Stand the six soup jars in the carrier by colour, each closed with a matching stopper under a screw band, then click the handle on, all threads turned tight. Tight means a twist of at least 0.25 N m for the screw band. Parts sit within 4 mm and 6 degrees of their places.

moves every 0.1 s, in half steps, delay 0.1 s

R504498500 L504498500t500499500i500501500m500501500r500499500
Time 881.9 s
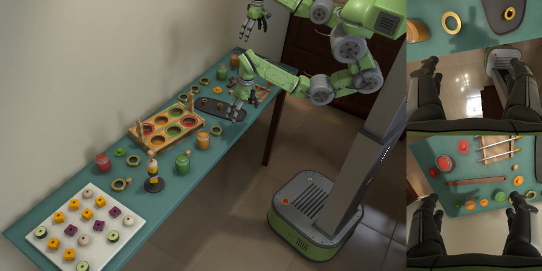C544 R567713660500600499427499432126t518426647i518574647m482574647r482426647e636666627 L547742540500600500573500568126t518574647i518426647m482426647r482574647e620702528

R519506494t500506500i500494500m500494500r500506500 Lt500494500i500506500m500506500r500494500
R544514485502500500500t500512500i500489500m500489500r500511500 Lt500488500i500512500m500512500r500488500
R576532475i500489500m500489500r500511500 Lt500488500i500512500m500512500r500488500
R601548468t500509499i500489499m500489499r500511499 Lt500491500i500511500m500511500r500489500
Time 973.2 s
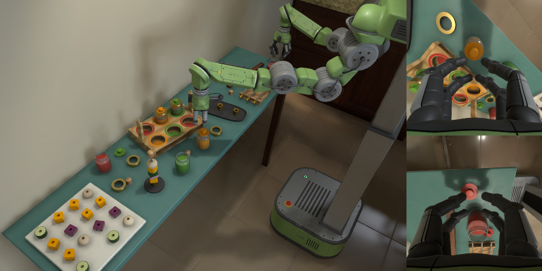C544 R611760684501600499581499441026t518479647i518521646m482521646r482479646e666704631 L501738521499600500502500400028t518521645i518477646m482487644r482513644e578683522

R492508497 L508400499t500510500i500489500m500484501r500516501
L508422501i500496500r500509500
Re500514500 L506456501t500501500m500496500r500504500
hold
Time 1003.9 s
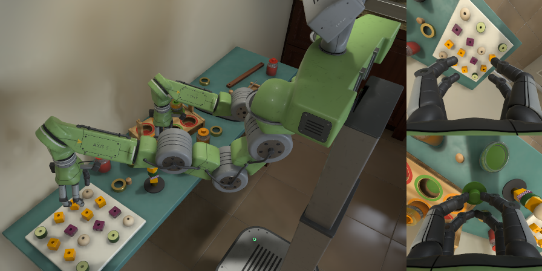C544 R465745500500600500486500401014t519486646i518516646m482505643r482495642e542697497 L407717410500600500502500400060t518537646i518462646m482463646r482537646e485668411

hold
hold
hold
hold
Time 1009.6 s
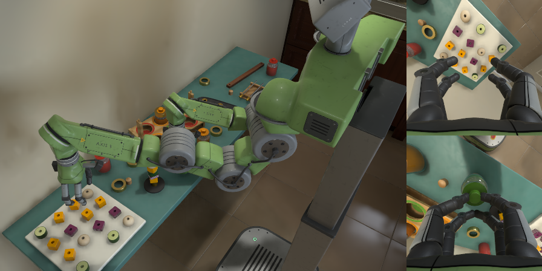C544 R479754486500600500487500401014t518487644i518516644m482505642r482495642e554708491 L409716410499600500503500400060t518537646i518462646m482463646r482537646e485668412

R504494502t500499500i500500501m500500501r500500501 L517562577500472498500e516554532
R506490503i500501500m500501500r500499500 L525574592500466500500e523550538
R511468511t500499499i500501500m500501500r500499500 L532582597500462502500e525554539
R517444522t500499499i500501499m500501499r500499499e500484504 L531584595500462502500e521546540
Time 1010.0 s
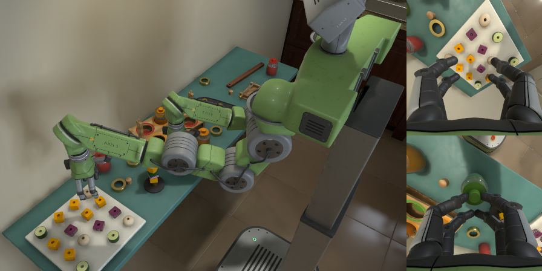C544 R479753486501600499487500401019t518484645i518519646m482507644r482493644e554707491 L412730427500600500524500403060t518537646i518462646m482463646r482537646e488678417

R529438559t500494500i500505499m500507500r500493500e497488506 L529588593500462500500e517542538
R546452595t500487502i500513501m500519502r500481502 L527594593502462500500
R555464620t500481502i500518502m500525503r500475503 L523592596502462500500
R563476625t500483502i500517502m500524503r500476503 L525590592500464500500
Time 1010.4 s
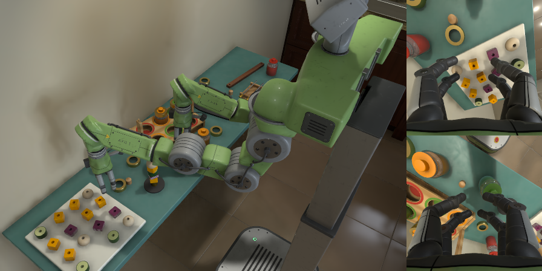C544 R485742500499600499487499401034t518475645i518526645m482517645r482483644e558705495 L417748446500600500549500413060t518537646i518462646m482463646r482537646e492687426

R569486623t500490501i500510501 L521574578500470502500
R573492620502500498500i500504500r500491500 L519558558500476502500
R578494618r500496500 L512536535502486502500
R582496615m500502500 L508520517502492502500
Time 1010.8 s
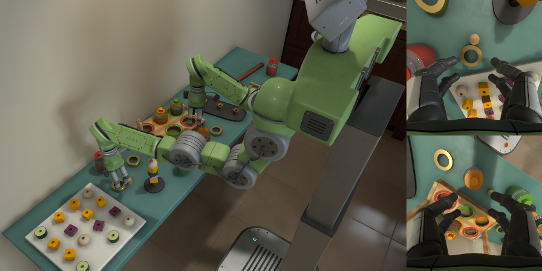C544 R498739525499600499487499401060t518462647i518538647m482536647r482463646e567703503 L421763461501600499566499425060t518537646i518462646m482462646r482537646e493692433

R586500613 L503510508
R590502610 L502504504
R593504608
R597504605
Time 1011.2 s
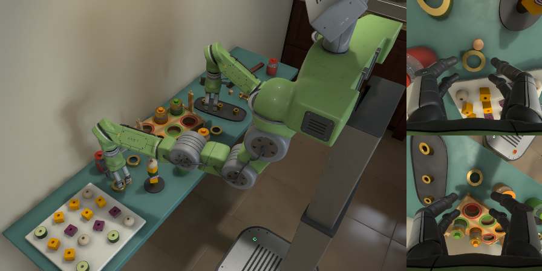C544 R515738548499600499487499401060t518462647i518538647m482538647r482462646e577702509 L421765462500600500568500426060t518537646i518462646m482462646r482537646e493693434

R601506601
R604508596
R608510592
R609510588e529484523 Le498502502
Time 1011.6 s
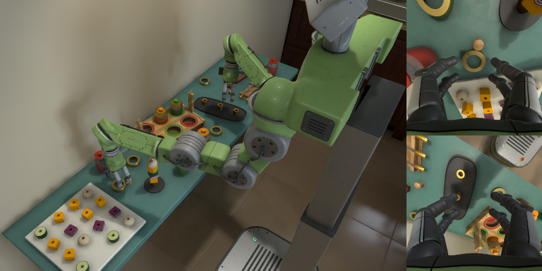C544 R535740568498600499487499401060t518462647i518538647m482538647r482462646e584702513 L421765462500600500568500426060t518537646i518462646m482462646r482537646e493693434

R613510583500500496500
R614510579
R620514576
R617514571
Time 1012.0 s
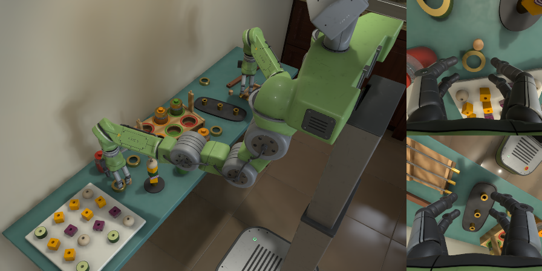C544 R558742585499600499487499401060t518462647i518538647m482538647r482462646e590699518 L421765462500600500568500426060t518537646i518462646m482463646r482537646e493693434

R597512555
R573512538
R541506519
hold
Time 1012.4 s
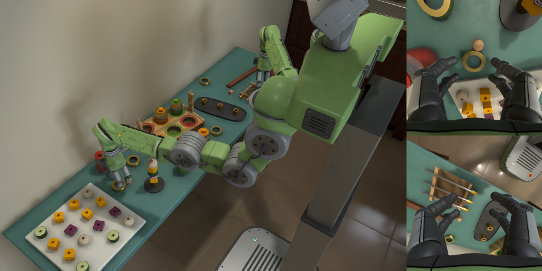C544 R576744596500600499487499401060t518462647i518538647m482538647r482462646e594699523 L421764462500600500568500426060t518537646i518462646m482463646r482537646e493693434

hold
hold
hold
hold
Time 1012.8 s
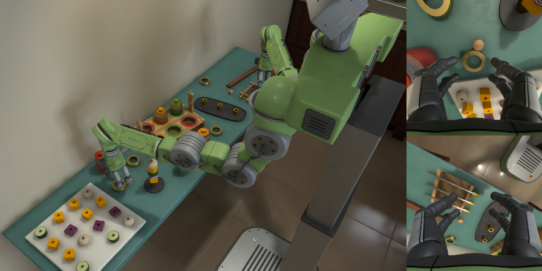C544 R576744596500600499487499401060t518462647i518538647m482538647r482462646e595699524 L421765462500600500568500426060t518537646i518462646m482463646r482537646e493693434

R500500498 L502500498
hold
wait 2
L500522498
L500542500
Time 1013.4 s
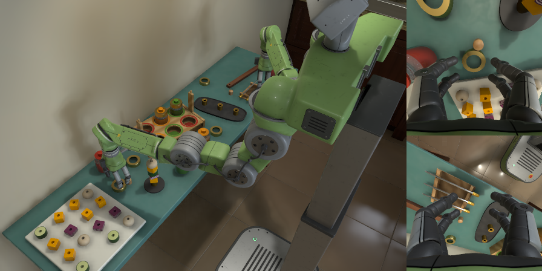C544 R576744596500600499487499401060t518462647i518538647m482538647r482462646e595699524 L421765462500600500568500426060t518537646i518462646m482462646r482537646e493693434

L502546498
L500532500
L502522498
L502514500
